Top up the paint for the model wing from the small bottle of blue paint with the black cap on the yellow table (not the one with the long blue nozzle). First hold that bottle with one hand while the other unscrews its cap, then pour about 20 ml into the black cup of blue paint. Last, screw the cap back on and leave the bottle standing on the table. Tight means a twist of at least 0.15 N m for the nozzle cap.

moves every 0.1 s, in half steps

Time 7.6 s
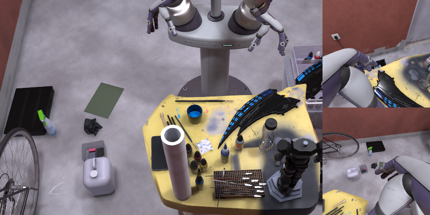C555 R469760515504590456423531556106t516488636i528615637m506616638r482616634 L569780498478588458403477502106t517512636i528385637m506384638r482384634

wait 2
Lr501510502
Lr504541499
Lr506569479
Lr505569459
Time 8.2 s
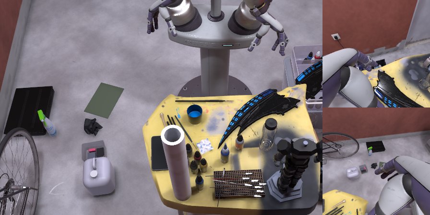C555 R469760514504590456423531556106t516488636i528615637m505616638r482616634 L569780498478588458403477502106t517512636i528385637m506384638r486424633

Lr503542463
hold
Lr500505490
Lr500504491
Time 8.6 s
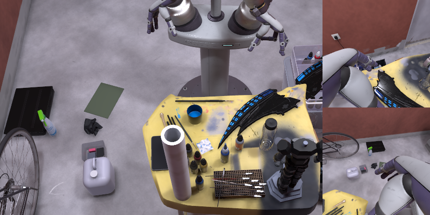C555 R469760514504590456423531556106t516488636i528615637m505616638r482616634 L569780498478588458403477502106t516512636i528385637m506384638r489467595

hold
Rr501490502
Rr504459498 Lr500500499
Rr506431479
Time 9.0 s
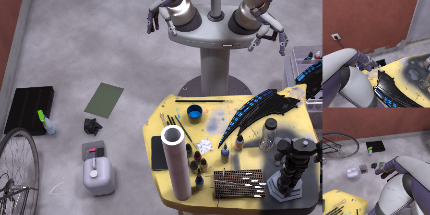C555 R469760514504590456423531556106t516488636i528615637m506616638r484602636 L569780498478588458403477502106t516512636i528385637m506384638r489470588

Rr505431459
Rr503458464
Rr501482474
Rr500495488
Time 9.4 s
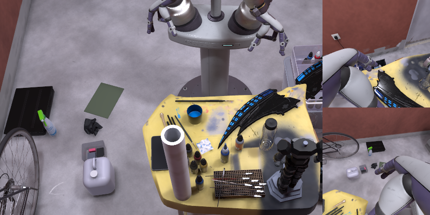C555 R469760514504590456423531556106t517488636i528615637m506616638r489534596 L569780498478588458403477502106t516512636i528385637m506384638r489469588

Rr500497492
R498506500498494498500t500506501i499494501m500494500 L497502496496502499500t500494501i499506501m500506500
R494514497495484495500t500511501i499489501m500488500 L492506487492504501500t500489501i499511501m500512500
R489522495493476493500t500512501i499488500m500488500 L486508480488508502500t500489501i499512500m500512500
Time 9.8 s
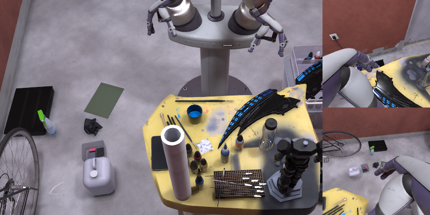C555 R469761514508589454421533551100t517493637i528609638m506610638r489531589 L568781496477587456403477504100t517507637i528391638m506390638r489469588

R487526492491470493500t500512500i499490500m500488500 L483510474484512502500t500488500i499510500m500512500
R487530492489468493500t500511500i499490500m500488500 L478512469479512503500t500489500i499510500m500512500
R487532492489466493500t500501500i500499500m500499500 L476514465477514505500t500488500i499511500m500512500
R485532490489466493500t500511500i500494500m500494499r500499497 L475514460475516505500t500488500i499510500m500512500
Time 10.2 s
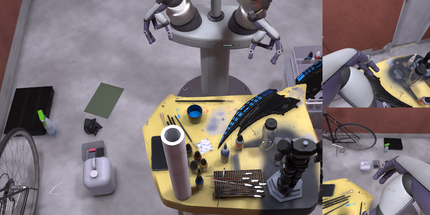C555 R467767512524584452413541529074t517506637i527597638m506597638r489531588 L563783489471580447404476516071t517492637i527405638m506406638r489469588

R485532492487466492500t500503500i500499500m500497500r500500499 L475514458475518505500t500489500i499510500m500512500
R485534490485468492500i500497500m500495500r500500501 L473516458475518505500t500490500i499511500m500512500
R485536490485468494500t500500499i500497500m500497501r500501502 L475514458475518505500t500491500i499511500m500505500
R483538490485468494500t500512499i500495500m500494499r500500499 L475512458475518505500t500492500i499506500m500505500
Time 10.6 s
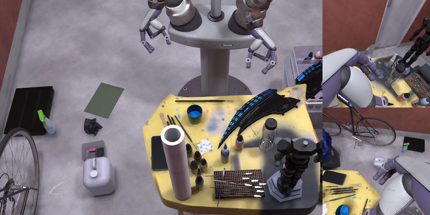C555 R464775510540578452412547503068t517510637i526595638m506593638r489530588 L557786480460568438409477533045t517480637i525418638m506419638r489469588

R485538490484468496500t500501500i500499500m500499500r500501500 L475512457477520507500t500497500i500504500m500503500
R485538490484468496500i500499500 L473510456479520507500t500501500m500501500
R485540488482468498500r500500501 L476510455479520507500t500496499i500504499m500503499r500500498
R483542488480468497500 L476508453479522507500t500498500i500501500m500501500r500501500
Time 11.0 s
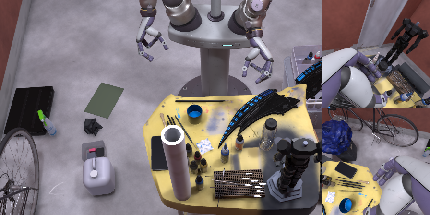C555 R462783508554571455416549476064t517512637i526592638m505592638r489531588 L551788470448555435416479550038t517476637i525422638m505421638r489469588

R483544488480470497500 L476506451481524508500r500500501
R483544488480470497500 L474504448483524508500i500499500r500500501
R486546486480472499500 L475502446483524508500
R482546486478474499500 L475500444485526506500
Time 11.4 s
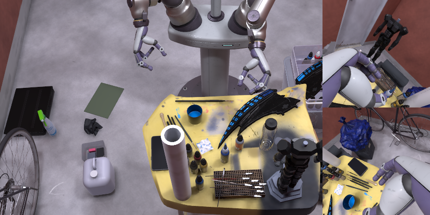C555 R459792505565563459426545450065t517511637i526592638m505592638r489531588 L545789459433544440428482567036t517475637i525423638m506422638r489469588

R483548488476472499500 L473498444487526506500
R483550488474474499500 L475498442489524505500
R483548488472478498500 L477498445491524505500
R481550488470480498500 L475496442492524503500
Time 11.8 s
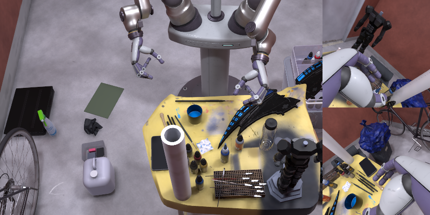C555 R457803502574554461438534429065t517511637i526592638m505592638r489531588 L539789448421537451443485581036t517475637i525422638m506422638r489469588

R483548490470482496500 L475494444494520501500
R487550490470484496500 L473494440500520500500
R489550491468486496500 L472498436506520497500
R491546493469490494500 L470504434513518494500
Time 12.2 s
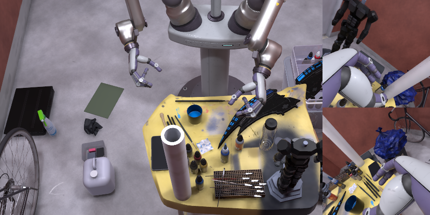C555 R454813500581544460449517416065t517511637i526592638m506592638r489531588 L532789436414538465457484589036t517475637i525422638m506422638r489469588

R491540495472492494500 L469508429517512492500
R493536495476496495500 L468512431517506490500
R494532497476498495500 L466516437514500486500
R498530500478498495500 L463518445508496483500
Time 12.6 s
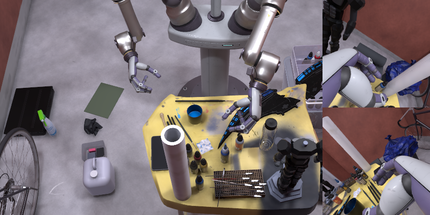C555 R453820499584532456452502412065t517511637i526592638m505592638r489531588 L525792423416548477461476589036t517475637i525422638m506422638r489469588

R498526498482500496500 L462522447504492484500
R498518498488500496500 L462524453500490486500
R500508500494500497500 L459528458496490487500
L457532460494488487500
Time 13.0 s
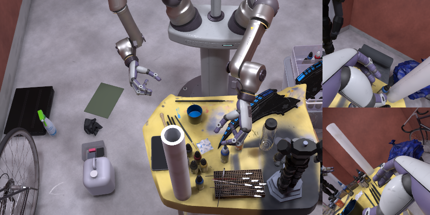C555 R452824499585526453453495412065t517511637i526592638m505592638r489531588 L517798413424558473453480586036t517475637i525422638m505422638r489469588

R500500500500500500500 L456534462494488487500
L458532466491488489500
L463534471489488489500
L467534478489490491500
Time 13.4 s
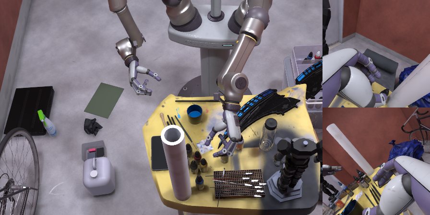C555 R452824499584526453453495412065t517511637i526592638m505592638r489531588 L509806406433564463444489582036t517475637i525422638m506422638r489469588

L466532480489490493500
L470528482489490495500
L473528487491492495500
L479524489491492495500
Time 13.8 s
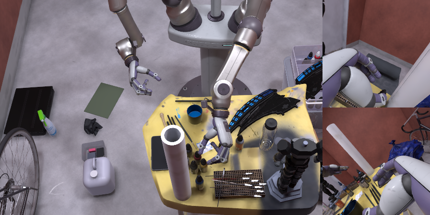C555 R452824499584526453453495412065t517511637i526592638m505592638r489531588 L503813402439564454439498579036t517475637i525422638m506422638r489469588

L481522492490494497500
L487516494492496497500
L495510495496498499500
L498502498
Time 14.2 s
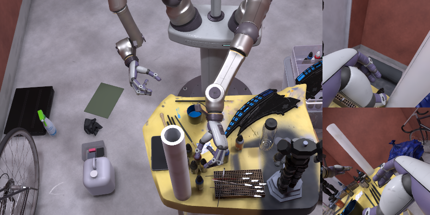C555 R452824499585526453453495412065t517511637i526592638m506592638r489531588 L500816400442563449436504577036t517475637i525422638m506422638r489469588

hold
hold
L499510494498500502500
L498520488498500504500
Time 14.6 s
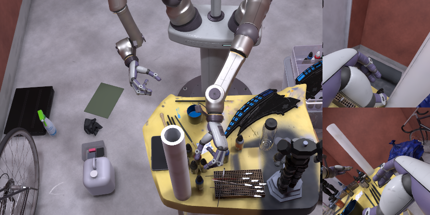C555 R452824499585526453453495412065t517511637i526592638m505592638r489531588 L500817399441562448436504577036t517475637i525422638m505422638r489469588

L496528483499500506500
L494528481497500508500
L494528481497500508500
L496528481497502508500
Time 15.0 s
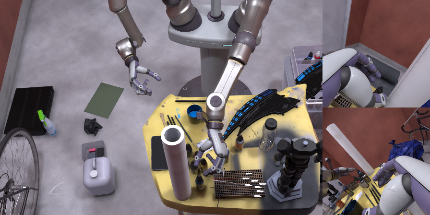C555 R452824499585526453453495412065t517511637i526592638m505592638r489531588 L499823395438558447436502577036t517475637i525422638m506422638r489469588

L496528485495502505500
L496530487495500505500
L493528489495500507500
L493528491495502507500
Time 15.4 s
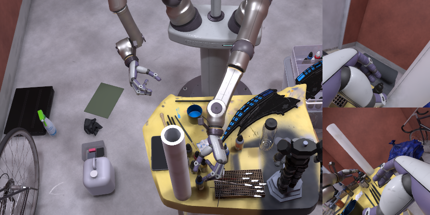C555 R452824499585526453453495412065t517511637i526592638m505592638r489531588 L498829393435554446437501577036t517475637i525422638m506422638r489469588

L495522495495502505500
L496518498
L498508498498500502500
hold
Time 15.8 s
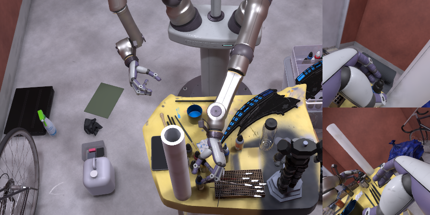C555 R452824499585526453453495412065t517511637i526592638m506592638r489531588 L497832392434551446437502578036t517475637i525422638m506422638r489469588

hold
L501500496t500497500i500503500m500503500
Lt500496499i500502499m500502499r500500499
Lt500497500i500502500m500502500r500499500
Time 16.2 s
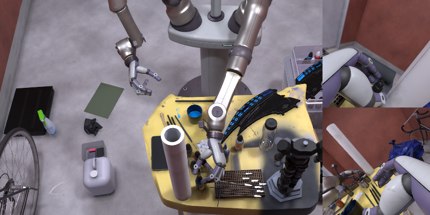C555 R452824499585526453453495412065t517511637i526592638m505592638r489531588 L497832392433551446437502578032t517472637i525424638m505424638r489469588

L500500498500500500500t500495500i500504500m500505500r500500501
Li500503500m500504500r500500501
L500500500t500496500i500504500m500505500
Lt500496500i500504500m500505500
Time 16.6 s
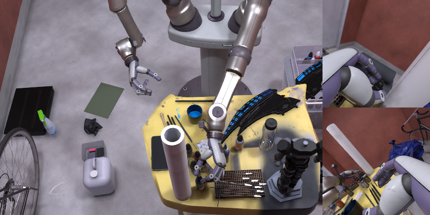C555 R452824499585526453453495412065t517511637i526592638m505592638r489531588 L497832392433551446438502578023t517468637i524428637m505429638r489469589

Lt500496500
Lt500496500i500504500m500505500
Lt500501500i500504500m500499500
Li500504500
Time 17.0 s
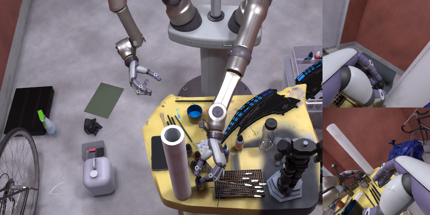C555 R452824499585526453453495412065t517511637i526592638m506592638r489531588 L497832392433551446437502578018t517467637i524433638m506431638r489469589

Lt500498499i500499500m500502499
Lt500490498i500501500m500505499r500501498
Lt501487497i500502499m500507498r500502495
Lt500490498i500504499m500505498
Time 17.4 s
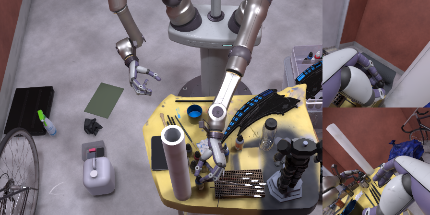C555 R452824499585526453453495412065t517511637i526592638m505592638r489531588 L497832392433551445437502578015t517464637i524432638m506432638r489471586

Li500505498m500507497r500501495
Lt500490497i500506498r500501495
Lm500507497r500501495
Lt501488496m500507497r500501495
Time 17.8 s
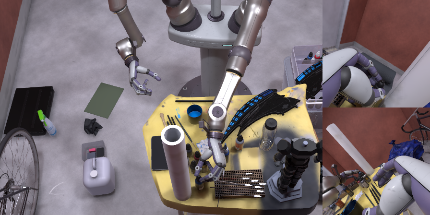C555 R452824499585526453453495412065t517511637i526592638m505592638r489531588 L497832392433551445437502578014t517464637i524434637m506432638r489472580

Lm500508497r500501495
L500500500r500501495
L500494500t501488497r500501495
L502488500t501486496i500506498m500509497r500500496
